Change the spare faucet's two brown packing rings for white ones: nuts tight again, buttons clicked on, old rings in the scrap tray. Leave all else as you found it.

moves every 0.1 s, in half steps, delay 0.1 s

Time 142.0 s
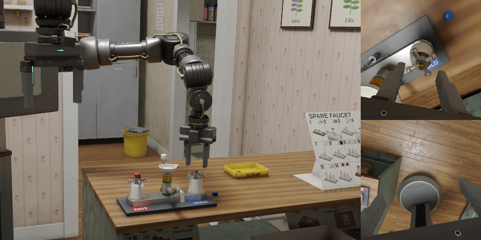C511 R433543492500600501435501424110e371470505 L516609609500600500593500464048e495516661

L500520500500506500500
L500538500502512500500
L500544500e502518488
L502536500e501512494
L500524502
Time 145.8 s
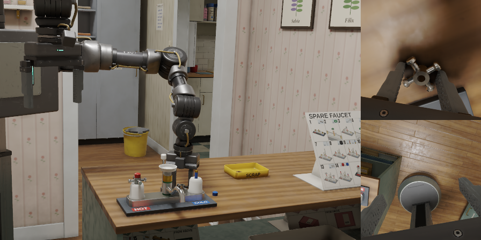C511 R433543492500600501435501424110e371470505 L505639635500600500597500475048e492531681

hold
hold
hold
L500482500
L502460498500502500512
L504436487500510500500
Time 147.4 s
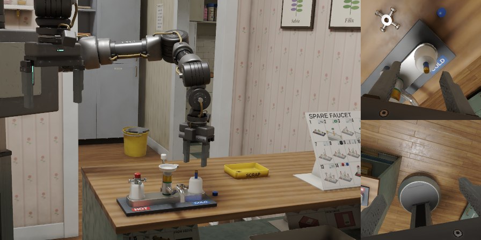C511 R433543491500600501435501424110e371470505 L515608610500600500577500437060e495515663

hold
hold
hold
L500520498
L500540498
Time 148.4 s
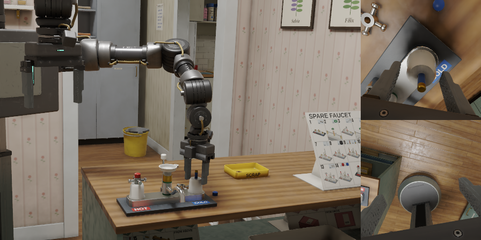C511 R433543492500600501435501424110e371470505 L516623609500600500574500433060e496523658

L498508498
hold
hold
L500500500500500502477
L500500500
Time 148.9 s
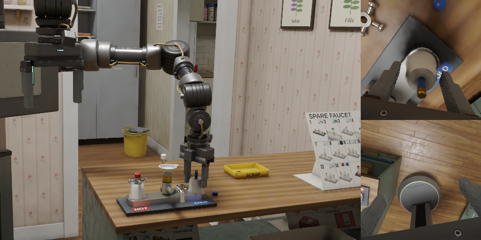C511 R433543492500600501435501424110e371470505 L516625609500600500574500433060e496524657

hold
hold
hold
hold
L500500500500498498492
hold
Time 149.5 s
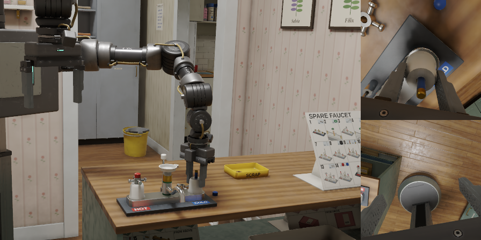C511 R433543492500600501435501424110e371470505 L516625609499600500574500433043e496524657

L500500500500500500500
hold
hold
L500478500
L500450500
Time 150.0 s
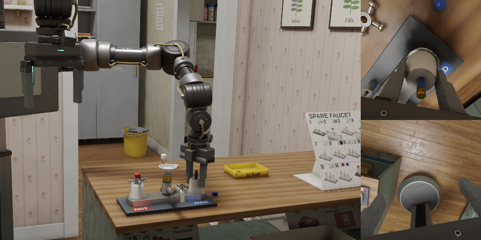C511 R433543492500600501435501424110e371470505 L516625609500600500575500433043e496524657

L500418500500494500500
L500402502500488500500e494440515
L508406503500484500500
L525424505500484500500
L551468506502484502500
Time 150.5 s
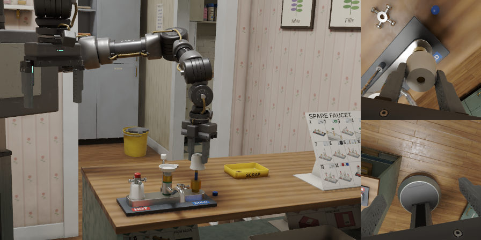C511 R433543492500600501435501424110e371470505 L518603609500600500580499440043e495513661

L571512507502484502500
L572556509500484500500
L564580508500484498500
L558594509500484498500
L553598507500484498500
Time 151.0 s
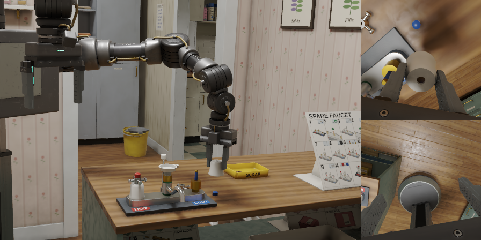C511 R433543492500600501435501424110e371470505 L534613611499600500588501453043e495518653

L545590506500484498500
L537576503500486498500
L520556501500492498500
L506540501
L500522500
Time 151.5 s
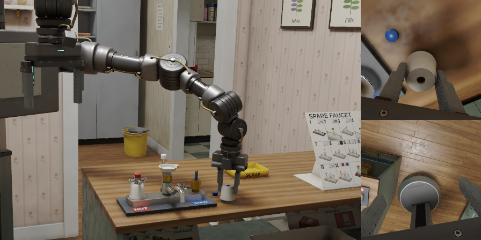C511 R433543491500600501435501424110e371470505 L543632612499600500593501463043e494535640

L500510500500500498517
hold
hold
hold
hold
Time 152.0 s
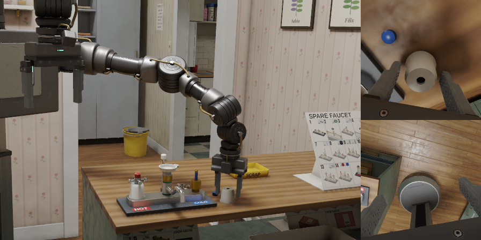C511 R433543492500600501435501424110e371470505 L543634612500600500593500463060e493537639

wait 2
L498482500
L498464500
L494444499500508500500
L482432498500516502486
L463424497500518500500
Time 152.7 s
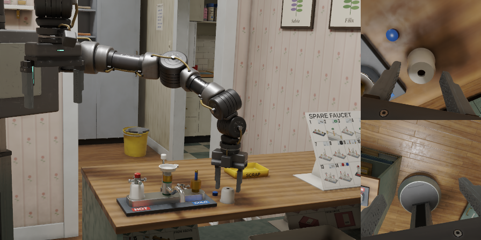C511 R433543492500600501435501424110e371470505 L543628612500600500592500461060e494532642

L445426493500518500500
L438430492500520500500
L437442494500520502500
L430466491500518502500
L426488489500518502500
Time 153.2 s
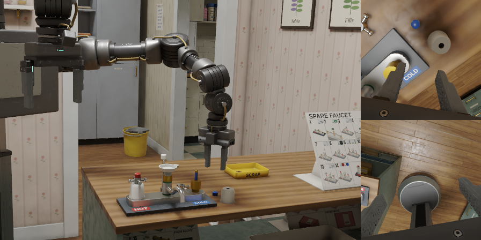C511 R433543492500600501435501424110e371470505 L530609610501600500584499445046e495517655

L436502492500520502500
L455506494500518502500
L477506497500510502500
L492504499
hold
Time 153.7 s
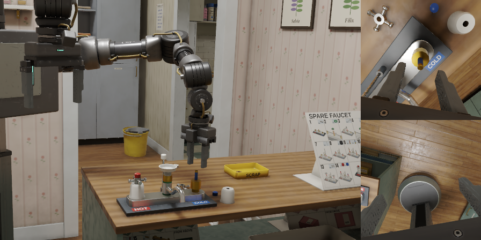C511 R433543492500600501435501424110e371470505 L516609609500600500575500434046e495515660

L500500500500500500500
L500502500500502500500
L500518500500516500500
L500538500500530500500
L500556500500532500500
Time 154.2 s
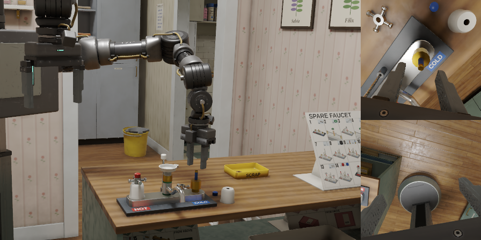C511 R433543492500600501435501424110e371470505 L516610609500600500571500430046e495516660

L500564500500528500500
L500554500500518498500
L500536500
L500518498
L500506498
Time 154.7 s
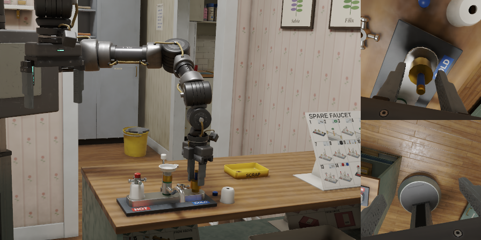C511 R433543492500600501435501424110e371470505 L516623609500600500556500417046e496523657

L498502500
hold
hold
L500500500500500500477
hold
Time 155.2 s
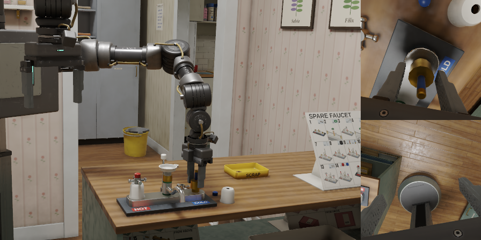C511 R433543492500600501435501424110e371470505 L516625609500600500556500417046e496524657

hold
hold
hold
hold
L500500500500454502500e502500500
L500500500500408502500
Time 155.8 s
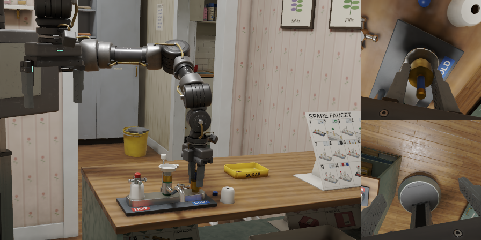C511 R433543492500600501435501424110e371470505 L516625609500600500559500419032e496524657

L498500500500390500500
L498498500500390500500
L498498500500388500500
L498498500500388500500
L498498500500386500500
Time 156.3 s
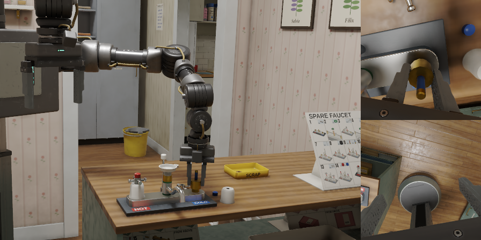C511 R433543492500600501435501424110e371470505 L516625609500600500600500506032e496528658

L498498500500388500500
L498498500500388500500
L498498500500388500500e500510502
L498498500500388500500
L498498500500388500500
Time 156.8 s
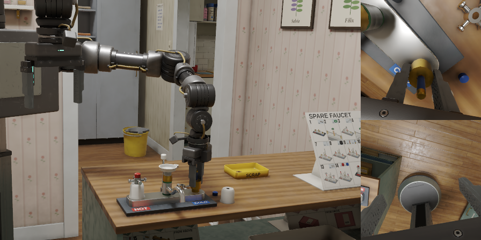C511 R433543492500600501435501424110e371470505 L516625609500600500546500589032e495532660

L498498500500388500500e499506504
L498498500500388500500e500496500
L498500500500390498500
L498498500500390498500e500500502
L498498500500386500500
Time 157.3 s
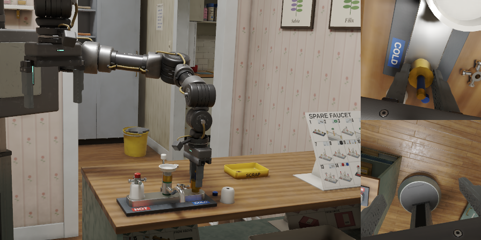C511 R433543492500600501435501424110e371470505 L516625609500600500448500586032e495534660

L498498500498388500500e502494500
L498498500498386500500
L498500500500390500500e500502500
L498498500500388500500e500496500
L498498500500388500500
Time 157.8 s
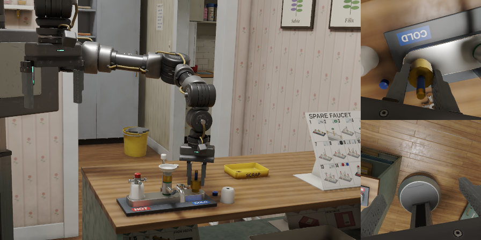C511 R433543492500600501435501424110e371470505 L516625609500600500400500500032e495534660

L498498500500388500500e502498498
L498498500500388500500e500494500
L498498500500386500500
L500500500500396500500
L500500500500432500500
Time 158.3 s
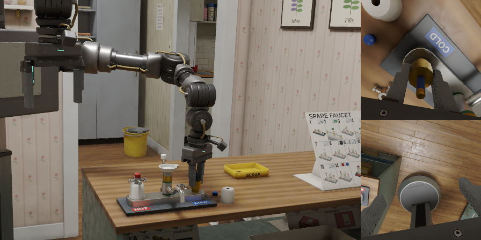C511 R433543492500600501435501424110e371470505 L516625609500600500448500414032e495534660

L500500500500470498514
L498500500500490498500
L498500500500496500500
hold
hold
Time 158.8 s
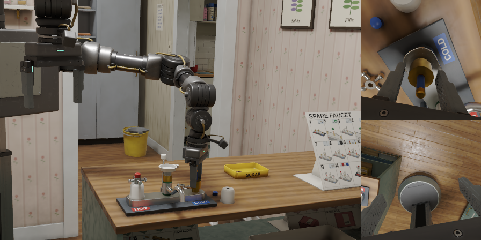C511 R433543492500600501435501424110e371470505 L516625609500600500470500405046e495535661

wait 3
L500498500500544500500
L500498500500590500500e503482494
L500498498500608500500
L500498500500608500500
L500500500500608500500
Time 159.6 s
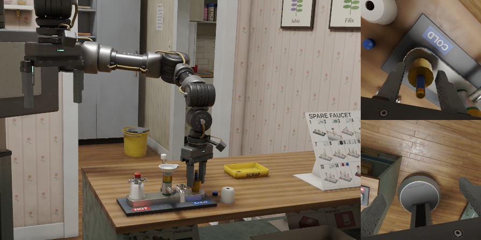C511 R433543492500600501435501424110e371470505 L516625609500600500426500432046e495533660

L500500500500608500500e499482496
L500500500500608498500
L500498500500610498500
L498500500500610500500
L500500500500610500500e501478492
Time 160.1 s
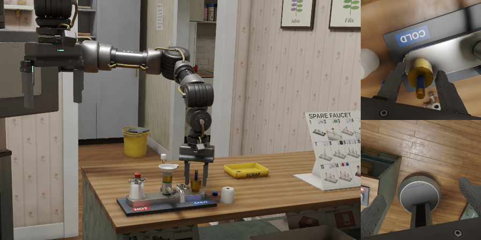C511 R433543492500600501435501424110e371470505 L516625609500600500403500525046e496529659

L500500500500608500500
L500498500500610500500
L500498500500610500500
L500500500500608500500
L500500500500608498500
